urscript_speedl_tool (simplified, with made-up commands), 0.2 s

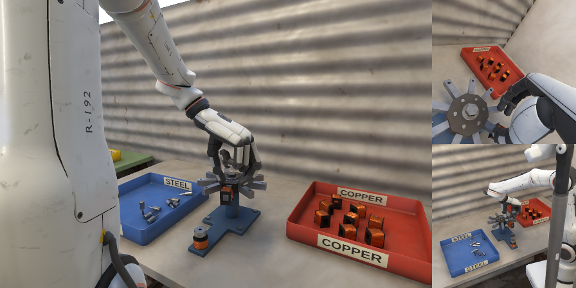R 37 246 606, 1 100 1, 98 0 -21, 35, tips 21 38 177, 34 95 178, 10 95 178, -14 57 93, -31 55 85. Base. Camera 414, -1 24 97, 100 3 0

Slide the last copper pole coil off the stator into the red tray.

speedl(in_tool([-0.069, -0.045, 0.024, 0.00, 0.00, 0.00]), a=5)
rq_move(189)
set_thumb([0.000, 0.000, 0.000])
set_index([0.000, 0.000, 0.000])
set_middle([0.000, 0.000, 0.000])
set_ring([0.000, 0.000, 0.000])
set_little([0.000, 0.000, 0.000])
set_base([0.000, 0.000, 0.00])
